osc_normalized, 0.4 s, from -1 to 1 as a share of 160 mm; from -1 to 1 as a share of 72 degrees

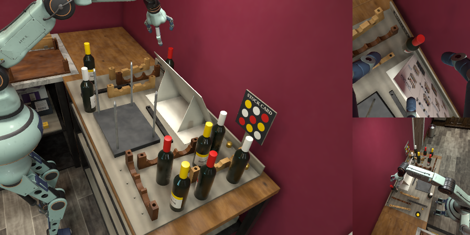R 716 1 363, 40 23 -89, 51 -86 0, 104, tips 0 -60 147, 52 30 147, -52 30 147. Base. Camera 113 -1053 868, 45 62 -65, 85 -51 11

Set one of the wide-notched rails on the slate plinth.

[0.000, 0.000, 0.000, 0.000, 0.000, 0.000, -0.47, 0.000, 0.000, 0.000, 0.000, 0.000, 0.000, 0.000, 0.000, 0.000, -0.004, 0.163, 0.001]
